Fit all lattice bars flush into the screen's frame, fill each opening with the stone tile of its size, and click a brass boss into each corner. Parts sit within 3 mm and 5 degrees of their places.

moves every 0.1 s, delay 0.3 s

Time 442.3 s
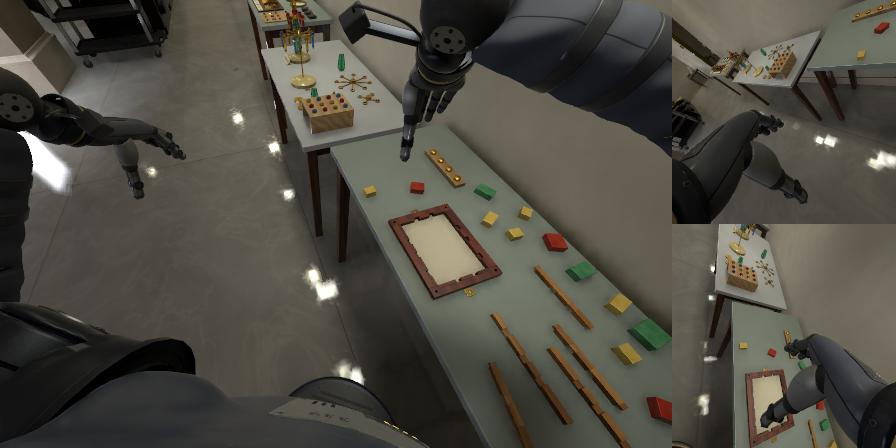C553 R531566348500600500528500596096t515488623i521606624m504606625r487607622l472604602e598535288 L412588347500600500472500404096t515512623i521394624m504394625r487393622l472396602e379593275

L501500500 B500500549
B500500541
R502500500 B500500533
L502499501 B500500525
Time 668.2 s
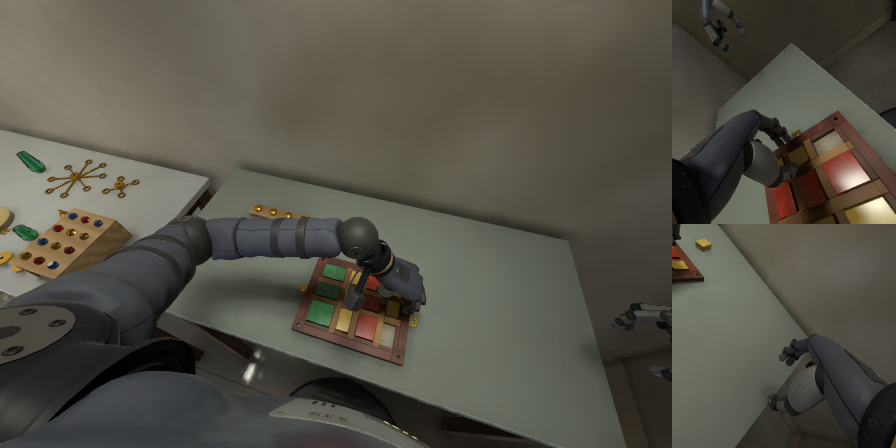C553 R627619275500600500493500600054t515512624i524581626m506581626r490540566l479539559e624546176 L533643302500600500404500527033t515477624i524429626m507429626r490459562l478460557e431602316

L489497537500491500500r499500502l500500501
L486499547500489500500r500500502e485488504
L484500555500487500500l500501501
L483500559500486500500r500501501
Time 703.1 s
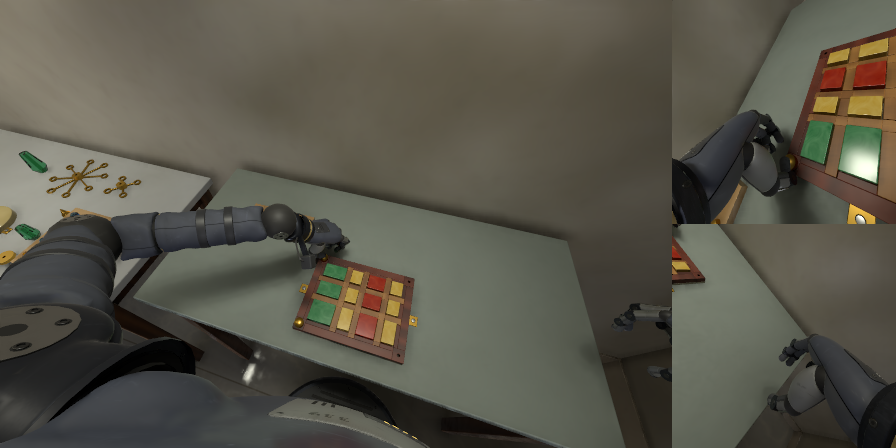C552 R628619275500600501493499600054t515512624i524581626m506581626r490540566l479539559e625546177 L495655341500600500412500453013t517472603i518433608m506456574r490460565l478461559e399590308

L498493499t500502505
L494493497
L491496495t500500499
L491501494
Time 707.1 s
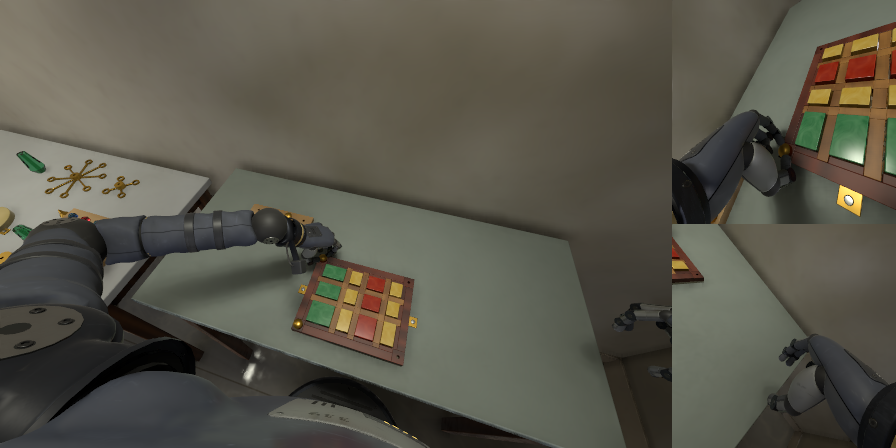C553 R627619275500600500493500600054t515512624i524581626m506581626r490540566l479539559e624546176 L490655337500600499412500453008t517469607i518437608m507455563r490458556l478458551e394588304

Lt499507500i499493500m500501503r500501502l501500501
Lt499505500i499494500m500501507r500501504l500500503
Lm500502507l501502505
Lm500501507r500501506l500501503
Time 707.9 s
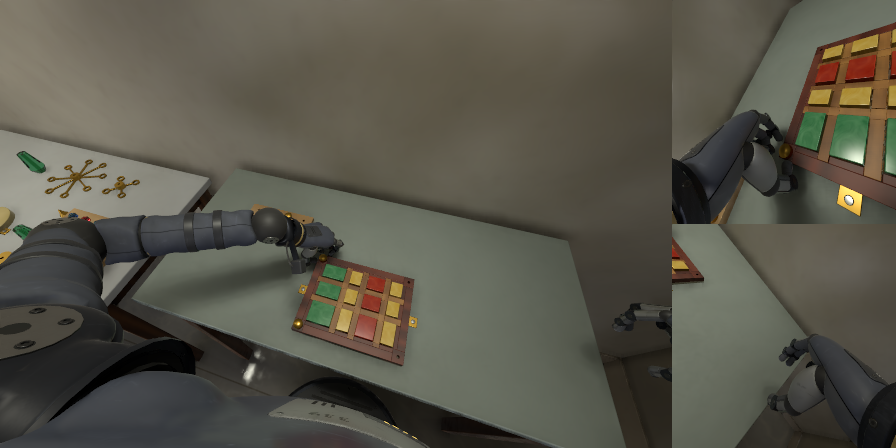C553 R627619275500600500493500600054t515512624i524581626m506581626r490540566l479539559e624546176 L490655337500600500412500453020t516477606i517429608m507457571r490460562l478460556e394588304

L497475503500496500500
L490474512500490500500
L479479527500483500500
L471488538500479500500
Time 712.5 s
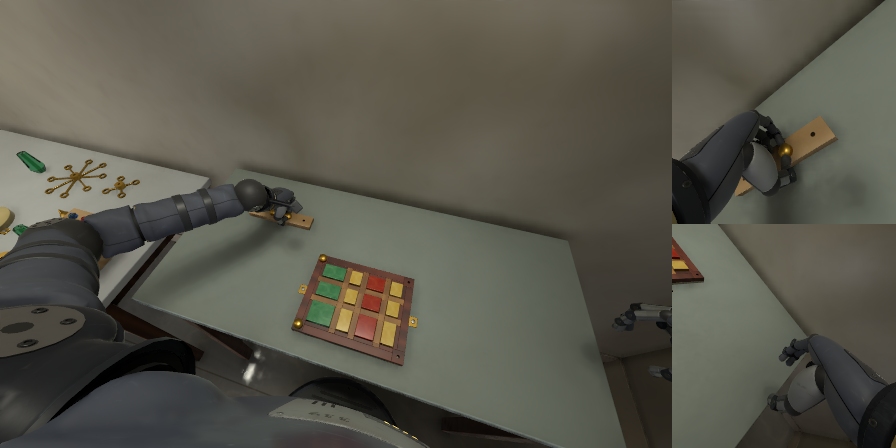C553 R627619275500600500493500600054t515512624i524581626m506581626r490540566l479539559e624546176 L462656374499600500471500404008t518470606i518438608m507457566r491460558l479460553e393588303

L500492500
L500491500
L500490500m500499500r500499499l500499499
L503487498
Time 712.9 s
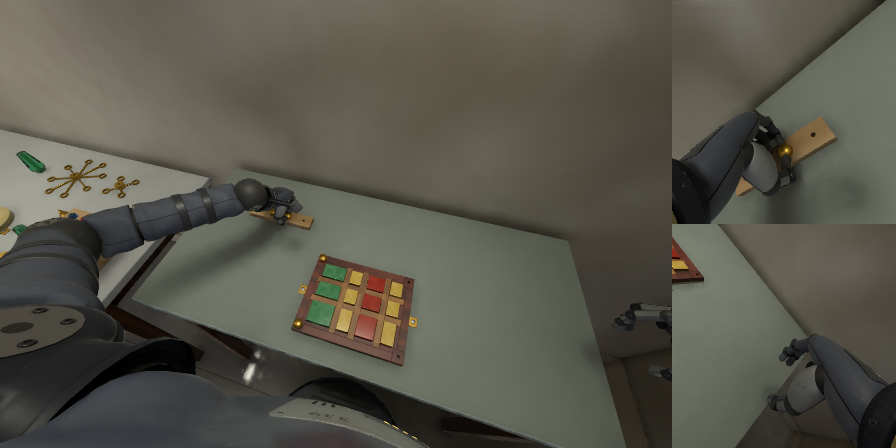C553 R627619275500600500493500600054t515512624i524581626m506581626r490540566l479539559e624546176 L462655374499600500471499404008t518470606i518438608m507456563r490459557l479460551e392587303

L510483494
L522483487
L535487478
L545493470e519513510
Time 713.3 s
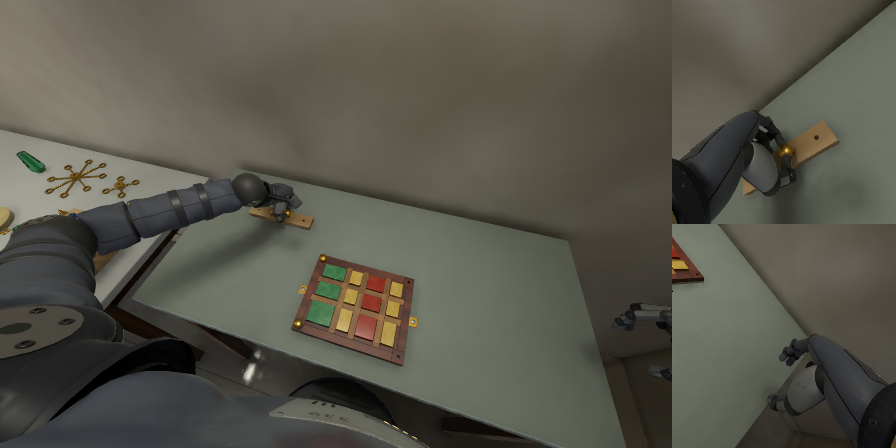C553 R627619275500600500493500600054t515512624i524581626m506581626r490540566l479539559e624546176 L463650373499600500471500404009t518470607i518438608m507455563r490458556l478458551e392585303

L551497467e526517512
L553499466e533521513
L554500465e538523512
L554500465e542523510
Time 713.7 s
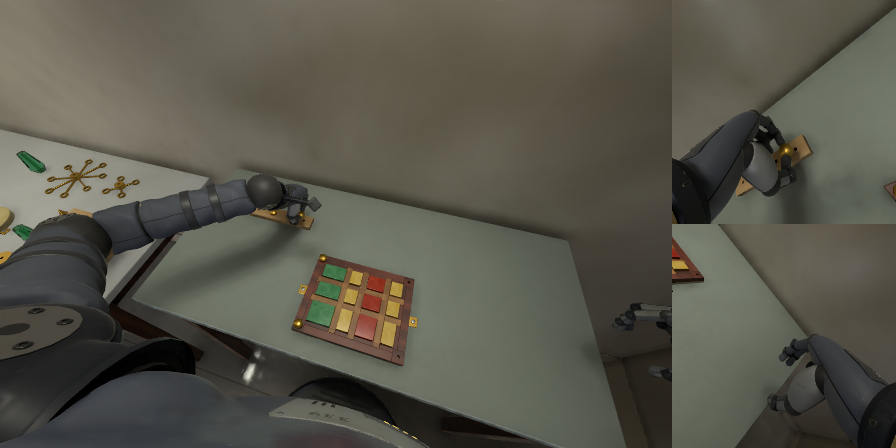C553 R627619275500600500493500600054t515512624i524581626m506581626r490540566l479539559e624546176 L476645365499600500471500404009t518470607i518438608m507455563r490458556l478458550e396589306

L554500465e546522508
L554500465e549521506
L553500465e552519504
L553500465e554517501
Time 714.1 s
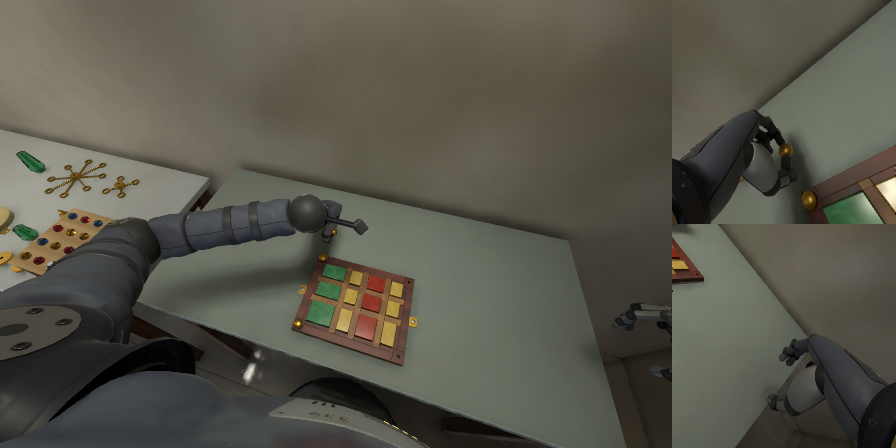C553 R627619275500600500493500600054t515512624i524581626m506581626r490540566l479539559e624546176 L499645350500600500471500404009t518470607i518438608m507455563r490458556l478458550e412598311

L553500466e555514498
L549501468e552511495
L544504471e546509492
L534509477e535507490
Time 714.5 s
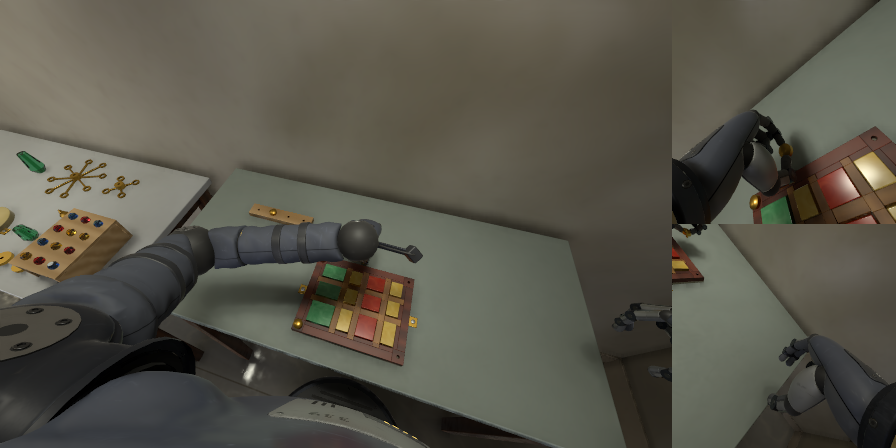C553 R627619275500600500493500600054t515512624i524581626m506581626r490540566l479539559e624546176 L525645333499600500471500404009t518470607i518438608m507455563r490458556l478458550e441608312

L523514485
L512514492
L504507497
hold
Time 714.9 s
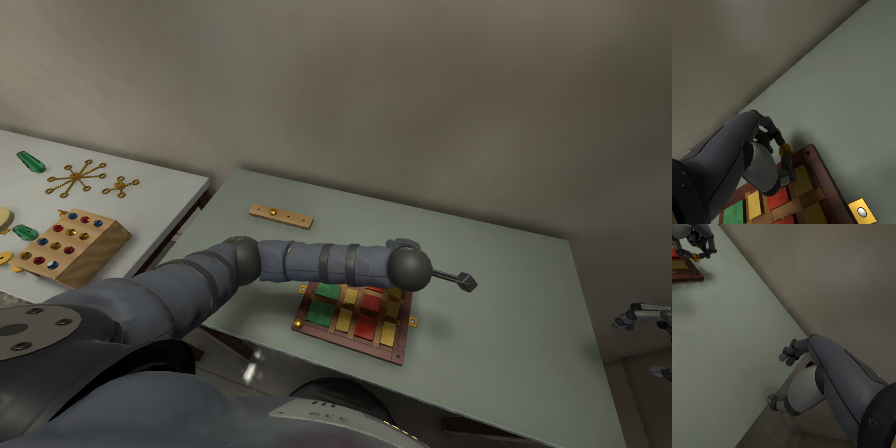C553 R627619275500600500493500600054t515512624i524581626m506581626r490540566l479539559e624546176 L543648322499600500471500404009t518470607i518438608m507455563r490458556l478458550e457611309

L499500500
hold
L499501500
L498503501500500499500
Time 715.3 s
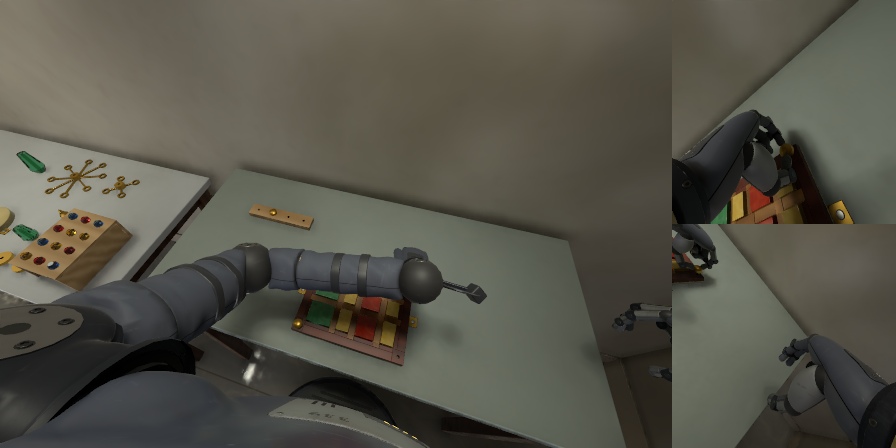C553 R627619275500600500493500600054t515512624i524581626m506581626r490540566l479539559e624546176 L545651320499600500471500404009t518470607i518438608m507455563r490458556l478458550e458612308

L498504501
L499503500
L499503500
L500503500
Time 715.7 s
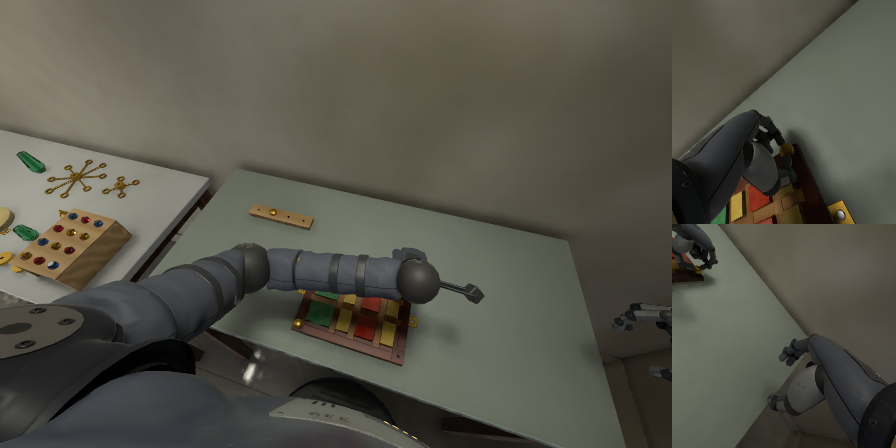C553 R627619275500600500493500600054t515512624i524581626m506581626r490540566l479539559e624546176 L544652321500600500471500404009t518470607i518438608m507455563r490458556l478458550e457612307

L500504500
L500506500
hold
hold
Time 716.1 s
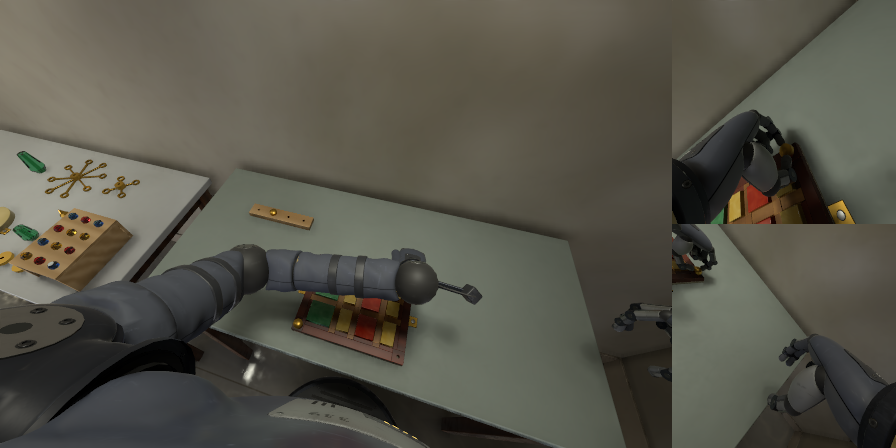C553 R627619275500600500493500600054t515512624i524581626m506581626r490540566l479539559e624546176 L545653321501600500471500404009t518470607i518438608m507455563r490458556l478458550e457613308

hold
L500504500500500501500
L500502500
hold
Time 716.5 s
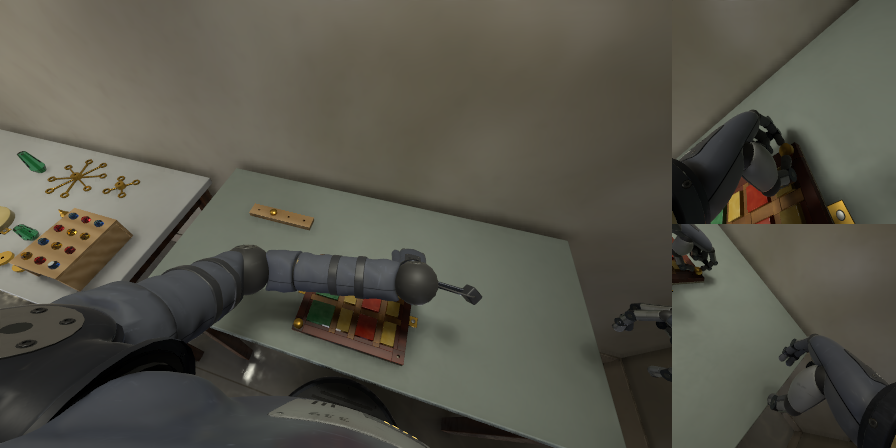C553 R627619275500600500493500600054t515512624i524581626m506581626r490540566l479539559e624546176 L545653321501600500471500404009t518470606i518438608m507455563r490458556l478458550e457613308

L501502501
hold
L499502502
hold
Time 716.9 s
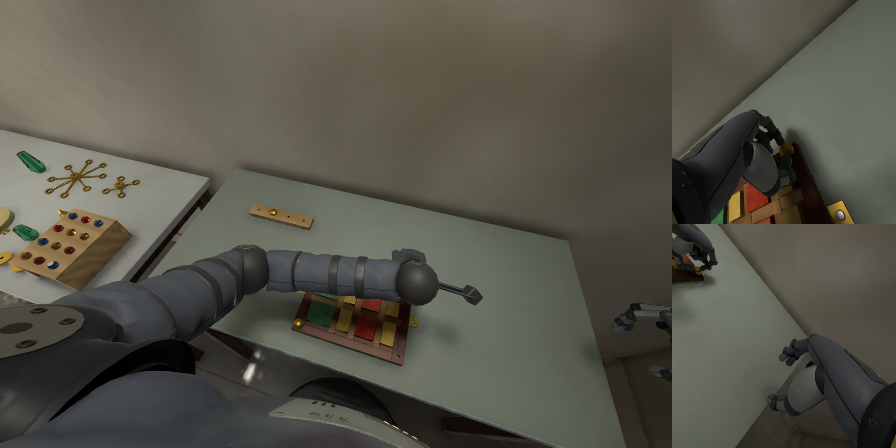C553 R627619275500600500493500600054t515512624i524581626m506581626r490540566l479539559e624546176 L545653321500600500471500404009t518470606i518438608m507455563r490458556l478458550e457613307

L499502501t499496497r500499500
L498502500
L498502499
L499502499
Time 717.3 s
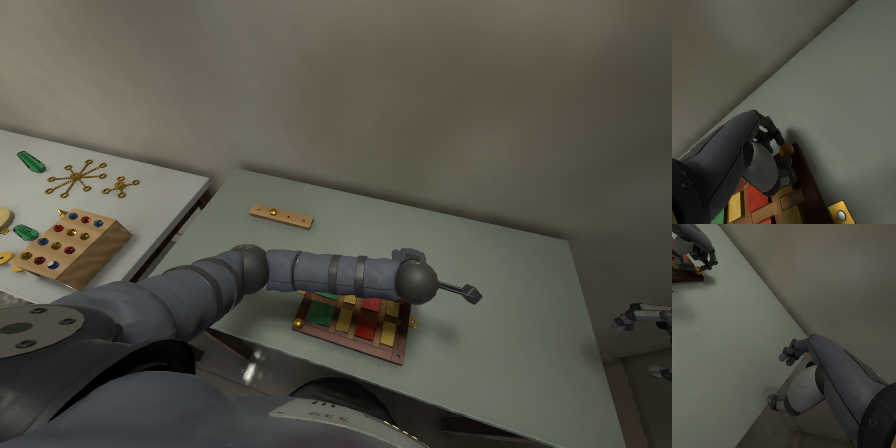C553 R627619275500600500493500600054t515512624i524581626m506581626r490540566l479539559e624546176 L544653321500600500471500404009t518470606i518438608m507455563r490458556l478458550e457613307

L500502498
L501502499
hold
L501501501
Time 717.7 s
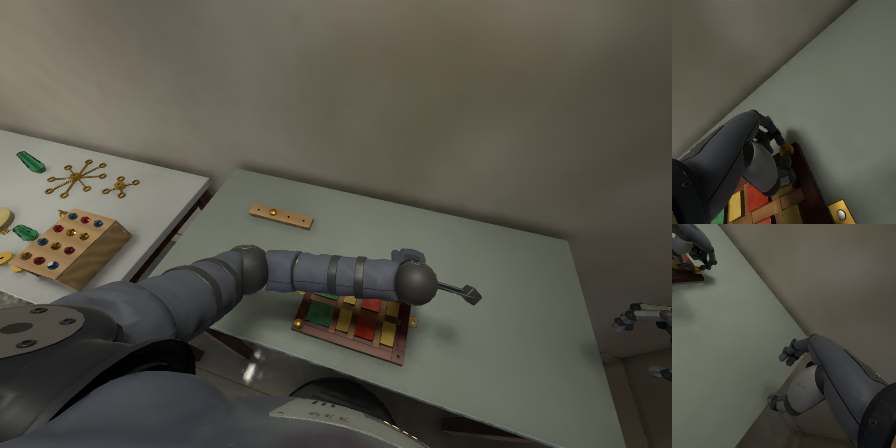C553 R627619275500600500493500600054t515512624i524581626m506581626r490540566l479539559e624546176 L544653321500600500471500404009t517470606i518438608m507455563r490457556l478458550e457613307

L501501502
L500501502
L499503502
hold
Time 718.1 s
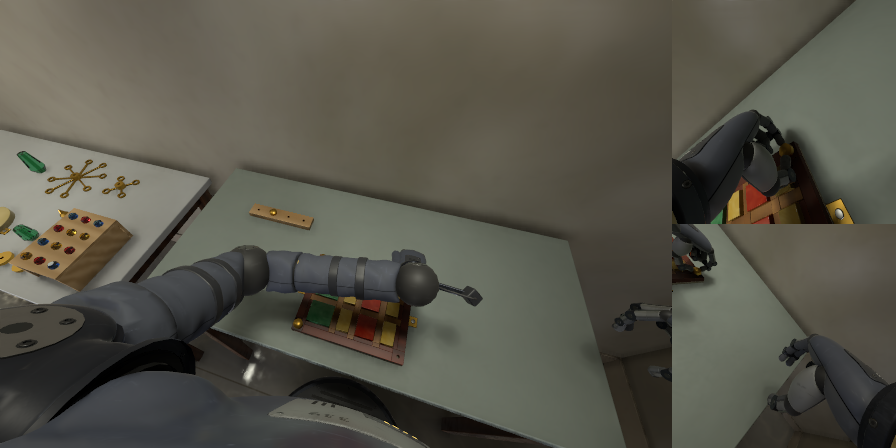C553 R627619275500600500493500600054t515512624i524581626m506581626r490540566l479539559e624546176 L545653320500600500471500404009t517470606i518438608m507455563r490457556l478458550e457613307

hold
hold
hold
hold
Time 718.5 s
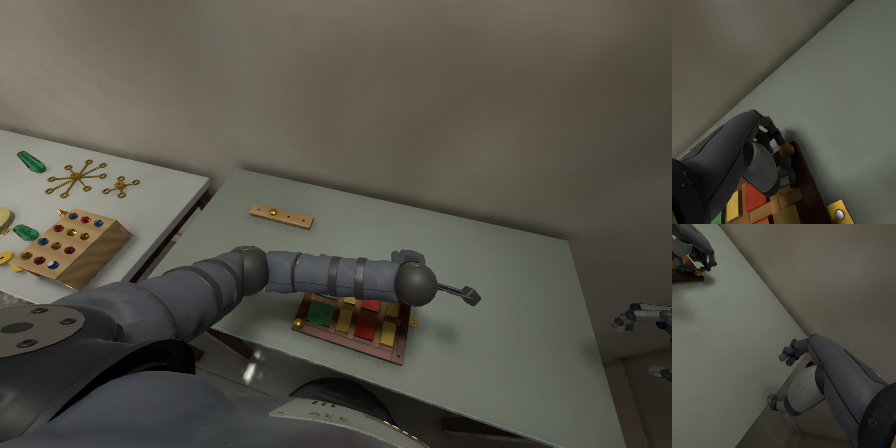C553 R627619275500600500493500600054t515512624i524581626m506581626r490540566l479539559e624546176 L544654321500600500471500404008t517469606i518438608m507455563r490457556l478458550e456613307

hold
hold
L500501500
hold
hold
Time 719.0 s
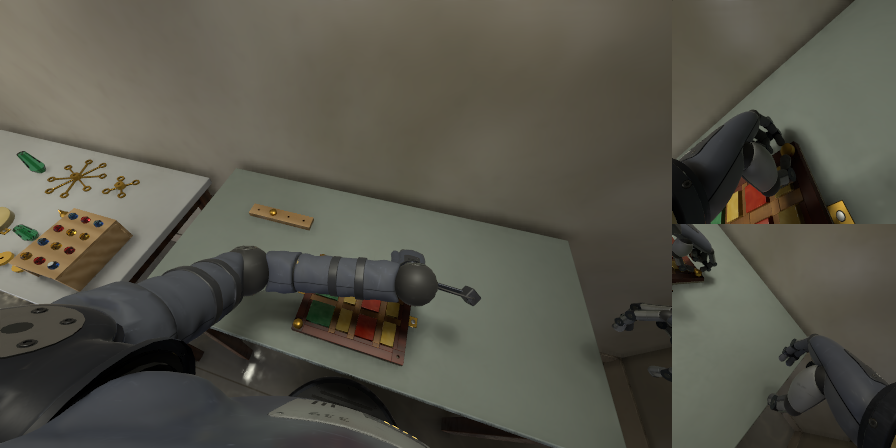C553 R627619275500600500493500600054t515512624i524581626m506581626r490540566l479539559e624546176 L544654321500600500471500404008t517469606i518438608m507455563r490457556l478458550e457613307

hold
L500502500t500498499i501504499
L500503500t500499500i500501500
Lt500502500i500498500
L500501500t500503500i500497500
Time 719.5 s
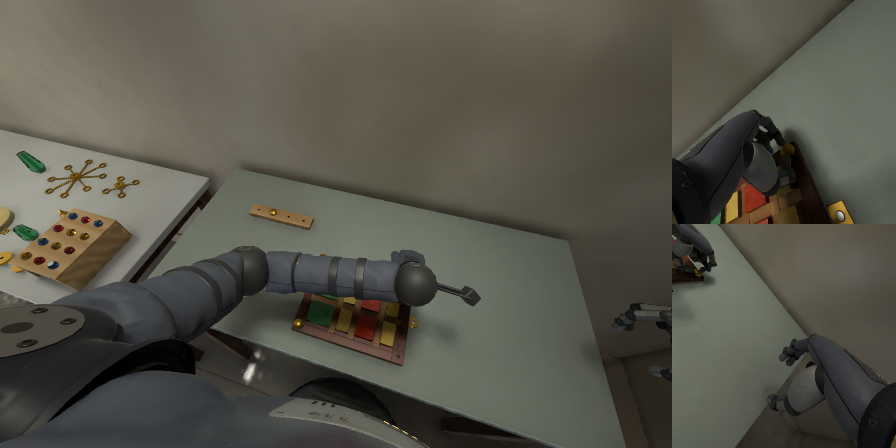C553 R627619275500600500493500600054t515512624i524581626m506581626r490540566l479539559e624546176 L544654321500600500471500404008t517469606i518438608m507455563r490457556l478458550e457613307

L501496500t500505501i500495500
L502490500t500503500i499495500m500500501
L503490504m500501505r500502503l500501501
L503494507i500499499m500502507r500502507l500502505e503494506
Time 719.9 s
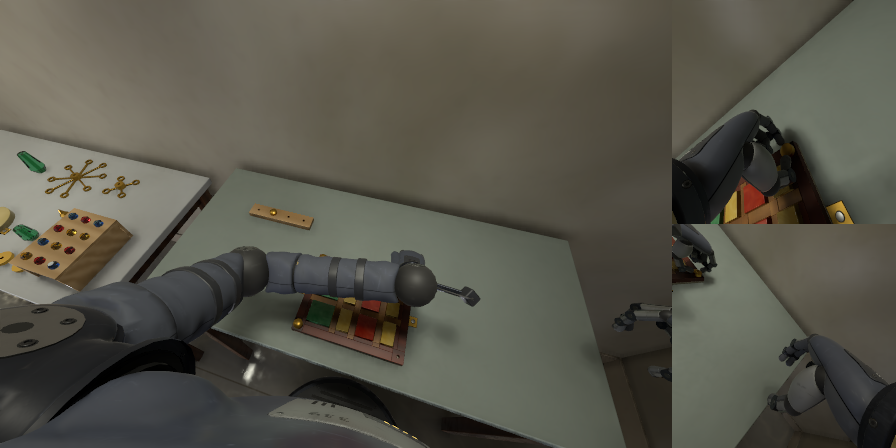C553 R627619275500600500493500600054t515512624i524581626m506581626r490540566l479539559e624546176 L544655321500600500471500404011t517471606i518436608m507455563r490457556l478458550e457613307

L503498510m500502508r500501505l500502504
L502502511m500500506r500500503l501501506
L501507507r500500502
L500511502m500499502l501500504
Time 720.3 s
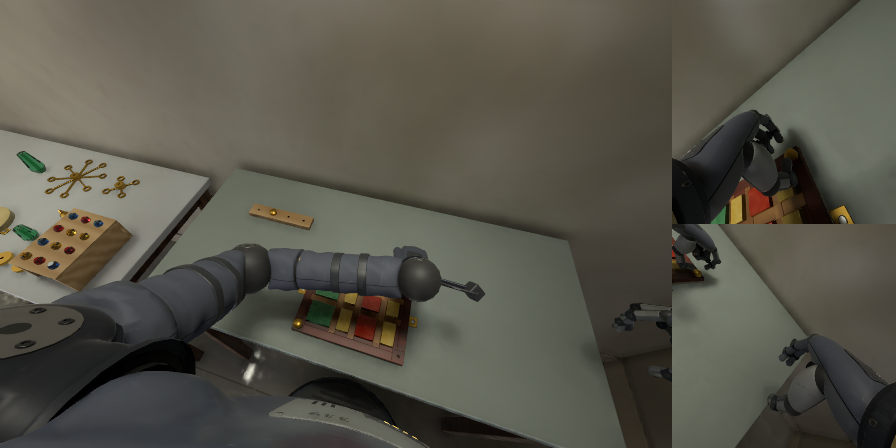C553 R627619275500600500493500600054t515512624i524581626m506581626r490540566l479539559e624546176 L546651323500600500471500404014t517474606i517432608m507457569r490459561l478460553e458611309

L500513499r500500502l500500502
L499516500r500500502
L499516501
L499513503t502503504r500500502
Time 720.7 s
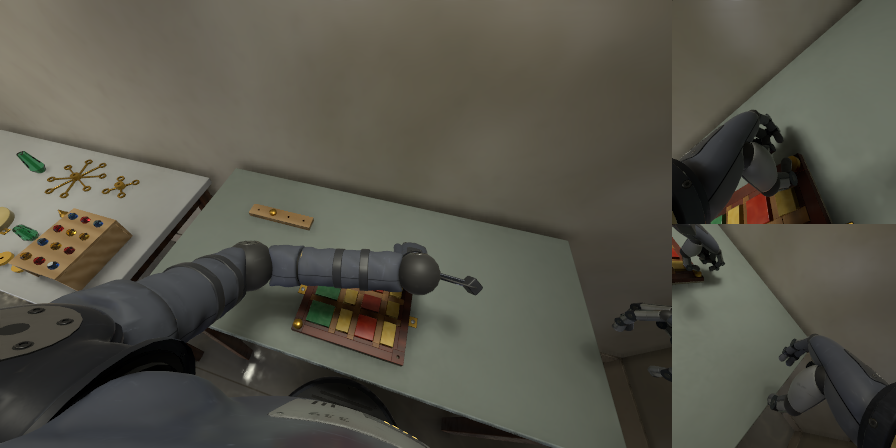C553 R627619275500600500493500600054t515512624i524581626m506581626r490540566l479539559e624546176 L547653325500600500471500404014t516473605i518432607m507456574r490459563l479461558e458612308

L499506503t503504506r500501501
L499499503
L499495501t503504506
L499493498
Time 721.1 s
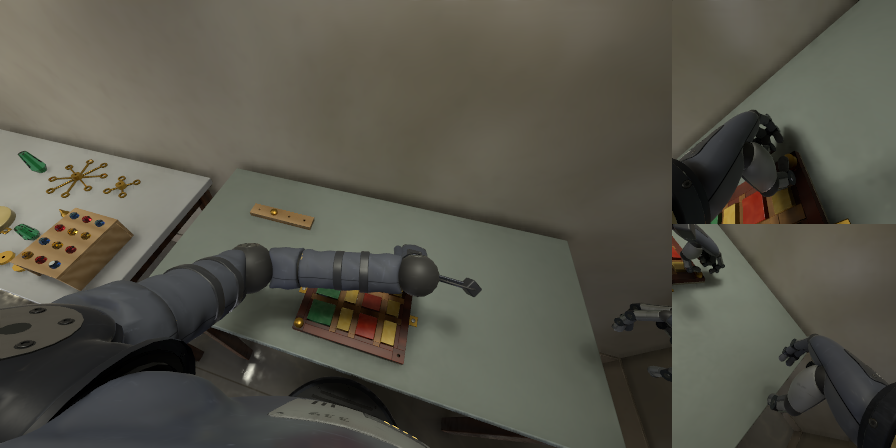C553 R628619275500600500493500600054t515512624i524581626m506581626r490540566l479539559e625546177 L547654325501600500471500404013t516472602i518432607m507456574r490459566l479461559e459612309

L498493493
L497495490t499499499
L497501490t499498497e498501500
L497504492
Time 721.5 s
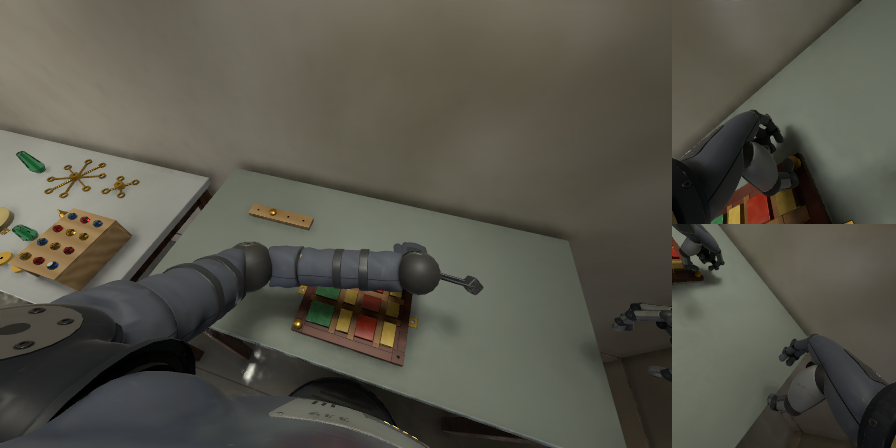C553 R627619275500600500493500600054t515512624i524581626m506581626r490540566l479539559e624546176 L546652324500600500471500404017t519476609i518432607m507456574r490460566l479461559e458612308

L498507495
L499510498t499500500
L500508500t499500500
L500505500
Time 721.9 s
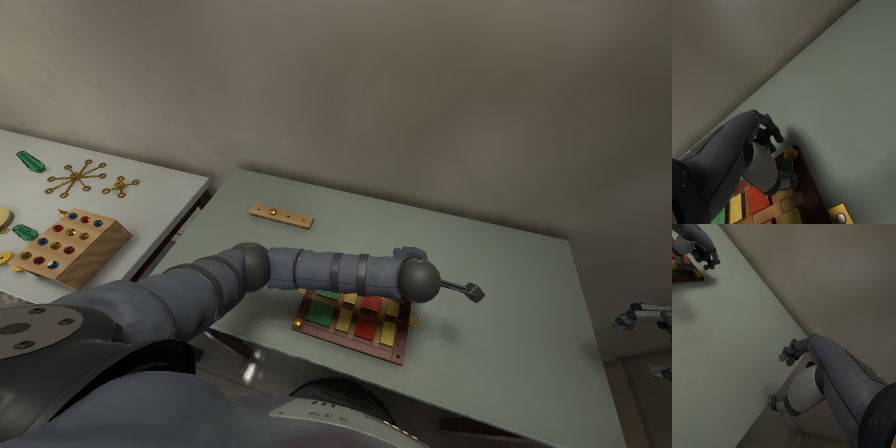C553 R627619275500600500493500600054t515512624i524581626m506581626r490540566l479539559e624546176 L545652320500600500471500404015t518474606i518432607m507456574r490460566l479461559e457612307

hold
L500501500
hold
hold
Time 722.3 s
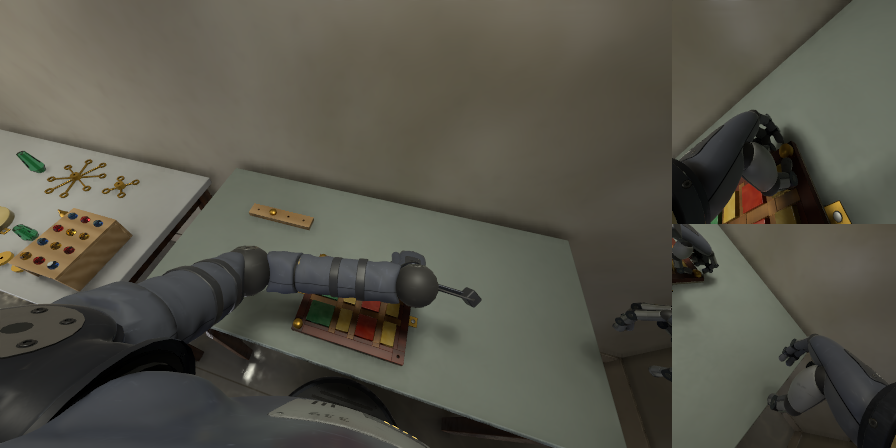C553 R627619275500600500493500600054t515512624i524581626m506581626r490540566l479539559e624546176 L545655320500600500471500404015t517474606i518432607m507456574r490460566l479461559e457613307

Lt500495500i500505500
hold
Li500505500
Lt500501500
Lt500500499i500502499
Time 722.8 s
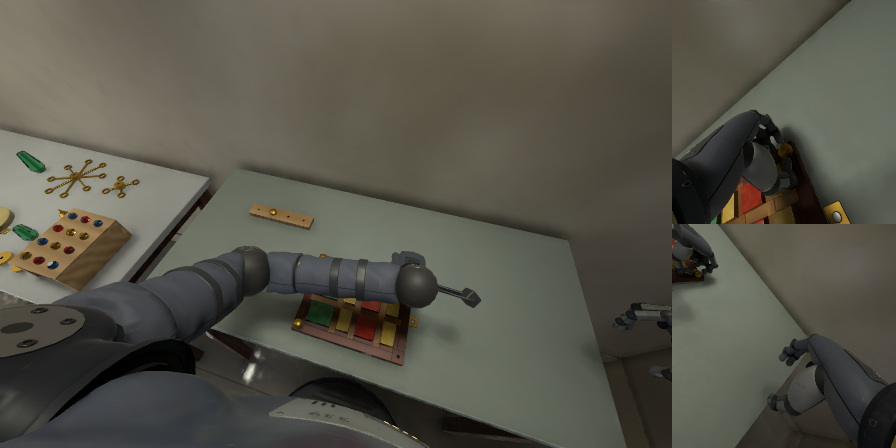C553 R627619275500600500493500600054t515512624i524581626m506581626r490540566l479539559e624546176 L545655320500600500471500404010t517471606i518436608m507456574r490460566l479461559e457613307

Lt501497498i501504498m500500497r500500498l500500498
Lt501495498i501506497r500500497l501500497
Lm500500497
Lt500494498i501507497m500500497r500500497l501499498
Lm500500497r500500497l500500498
Lm500500497l500500498
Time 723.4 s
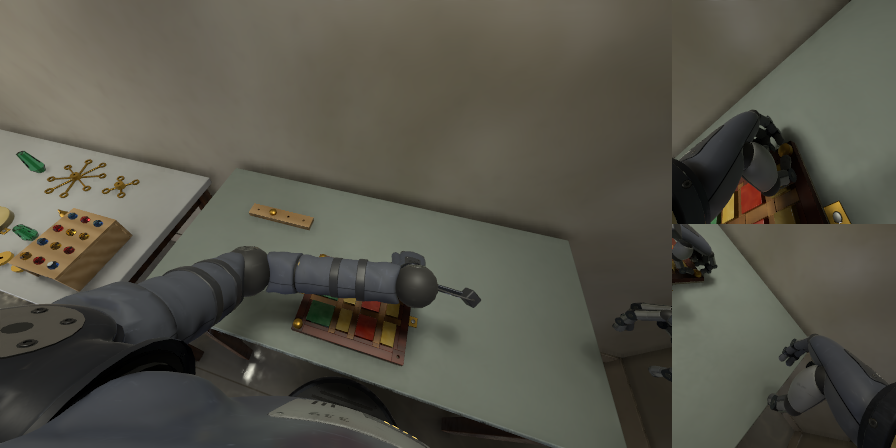C553 R627619275500600500493500600054t515512624i524581626m506581626r490540566l479539559e624546176 L545655320500600500471500404008t517470606i518437607m507456571r490460564l479461557e457613307

Lt501494498m500500497r500500497l500500498
Lm500500497l500499498
hold
L500500500i501508497m500500497r499499498l500499498
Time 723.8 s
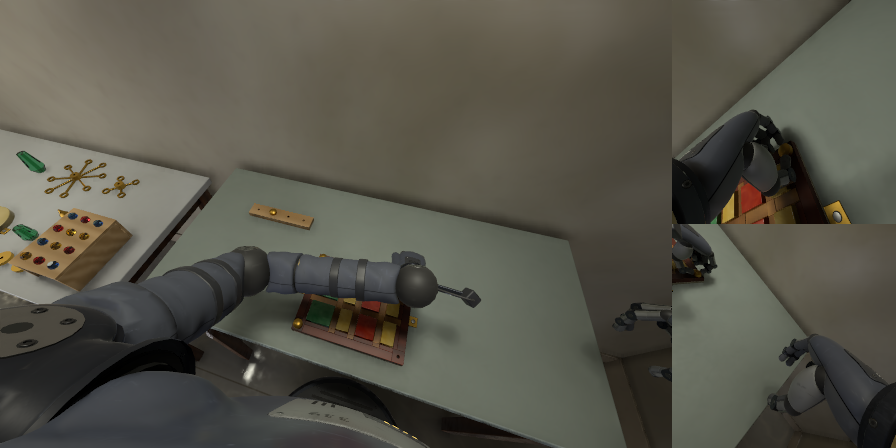C553 R627619275500600500493500600054t515512624i524581626m506581626r490540566l479539559e624546176 L545655320500600500471500404008t517469606i518437608m507456568r491460561l479460554e457613307

hold
L500499500
Lm500499499r500499499l500499499
L500499500
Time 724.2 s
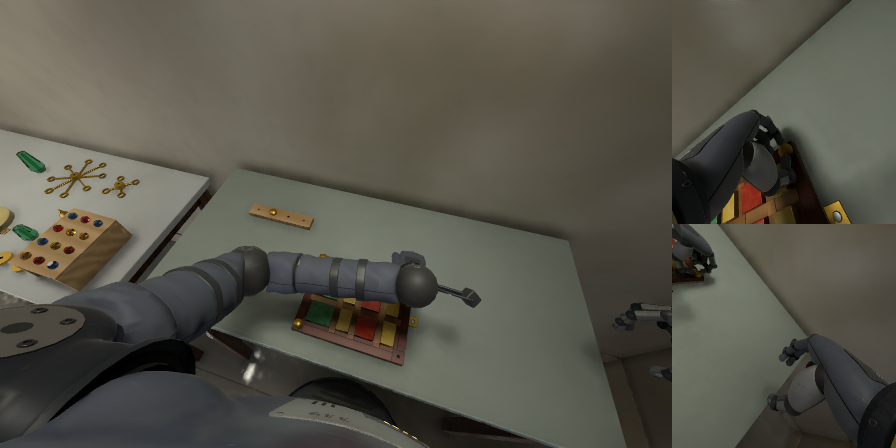C553 R627619275500600500493500600054t515512624i524581626m506581626r490540566l479539559e624546176 L545655320500600500471500404008t517469606i518437608m507456564r490460558l479459552e457613307

hold
Lr500498499
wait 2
Lt500497498i501504498
Lt500500499i500501500r500501500
L500499500t500502500i500498500
Lt500503501i500497500
Lt500505500i500496499
Lt499507500i499493500m500501503r500501502l500501501
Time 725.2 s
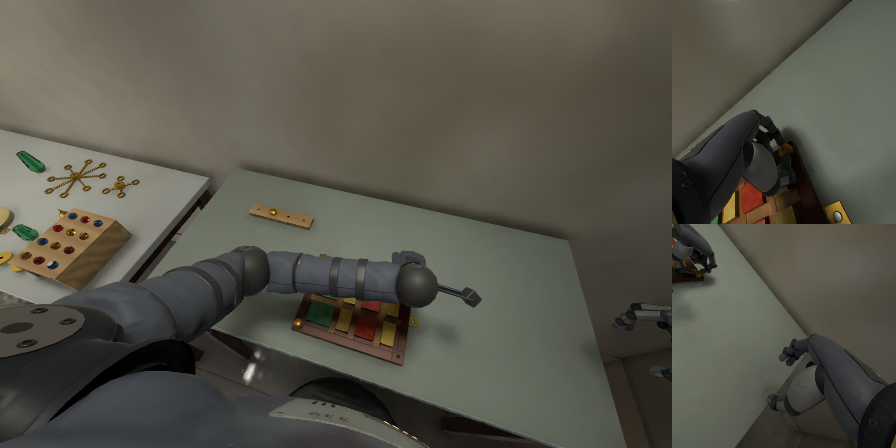C553 R627619275500600500493500600054t515512624i524581626m506581626r490540566l479539559e624546176 L545655320500600500471500404009t517470606i518437608m507455563r490458556l478458551e457613307

Lt499505500i499494500m500501507r500501504l501503503
Lm500502507l500501504
Lm500501507r500501506l500501503
Lm499500505
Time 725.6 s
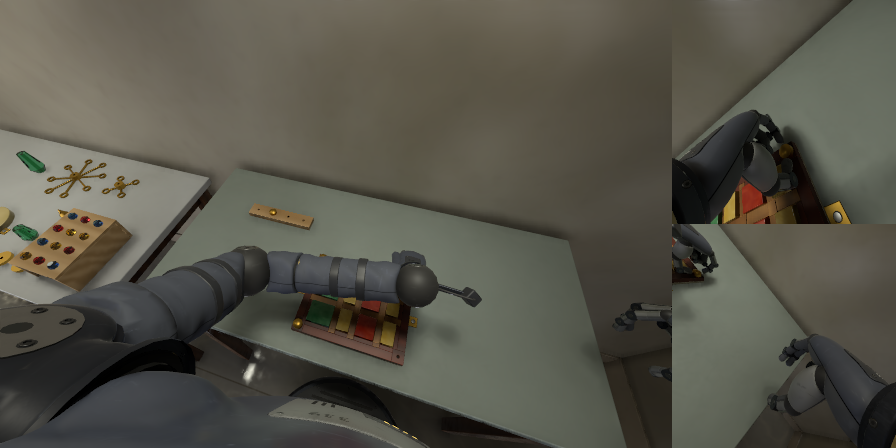C553 R627619275500600500493500600054t515512624i524581626m506581626r490540566l479539559e624546176 L545655320500600500471500404019t517477607i517430608m507456566r490459558l478459552e457613307

L500496500r500500504l500500503
L500489500r500500502
L497481501m500500501r500500502l500500503
L492473504
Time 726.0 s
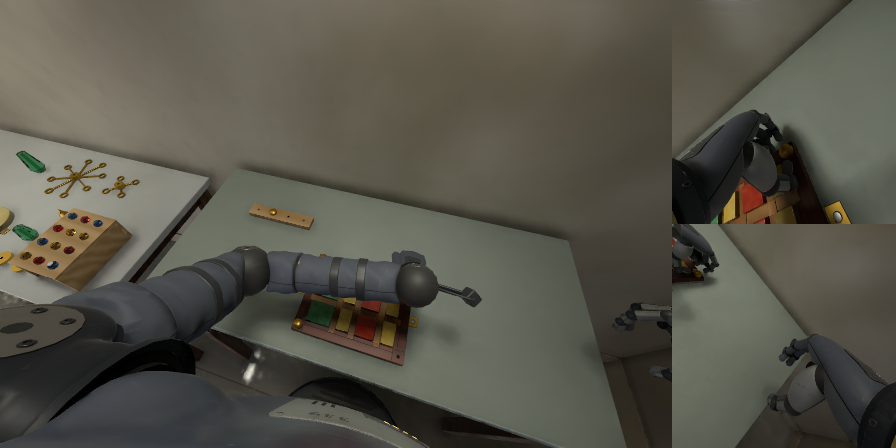C553 R627619275500600500493500600054t515512624i524581626m506581626r490540566l479539559e624546176 L545654320500600500471500404020t516478607i517429608m506457573r490460564l478460556e457613307

L479473513l501501502e482489513
L463481523e463488515
L450491530e449489511
L446496533e443488506
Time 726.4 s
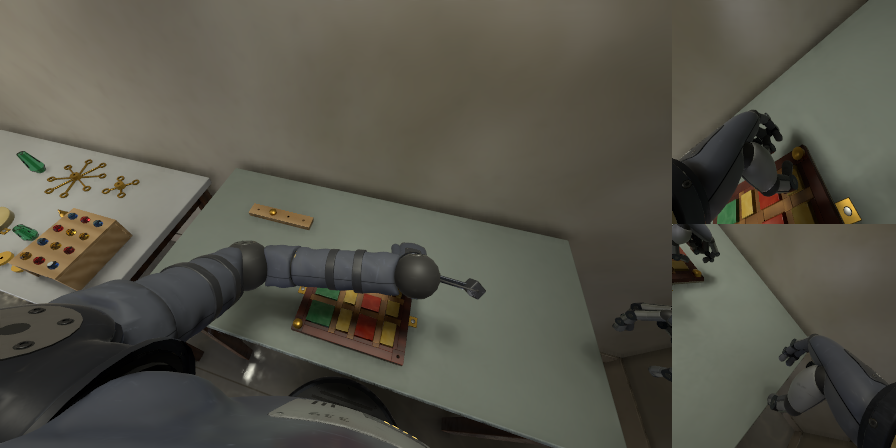C553 R627619275500600500493500600054t515512624i524581626m506581626r490540566l479539559e624546176 L540644323500600500471500404020t516478607i517429608m506457574r490460566l478461559e454610310

L445498533e442486502
L445500533e443484498
L446501533e445481495
L446500533e448478492
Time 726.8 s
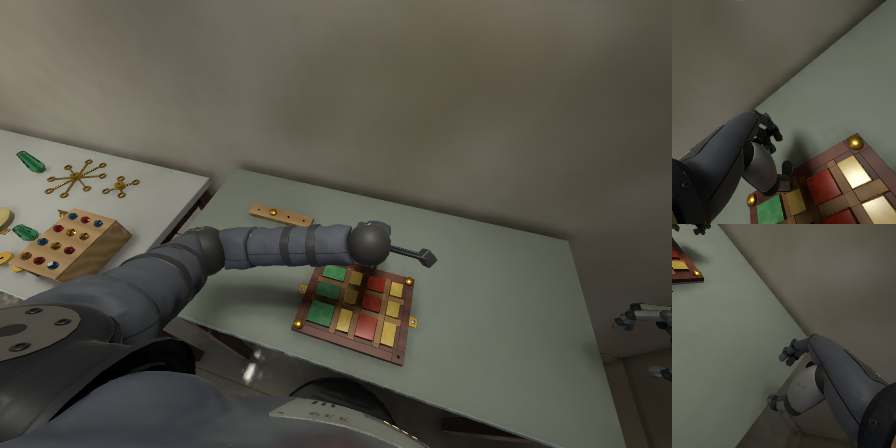C553 R627619275500600500493500600054t515512624i524581626m506581626r490540566l479539559e624546176 L518641336500600500471500404020t516478607i517429608m506457574r490460566l479461560e431605313

L445500533e451477489
L445500533e455476488
L445500533e460475487
L446500534
